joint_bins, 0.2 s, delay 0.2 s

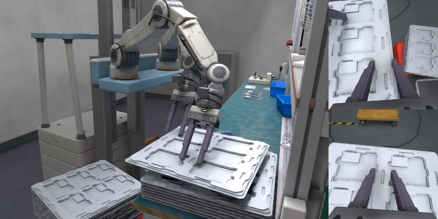R joints 20 56 79 122 -45 112, 774 -520 848, 1 -64 -77, -100 -2 0, 37. L joints -50 59 68 42 32 108, 642 -374 847, 2 -56 -83, -100 -2 -1, 40. Torso joints 659. Camera 1025 -1075 1153, -50 82 -28, 85 52 2

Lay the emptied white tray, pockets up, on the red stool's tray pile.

135 118 150 129 125 151 103 129 123 139 135 140 96 114 128
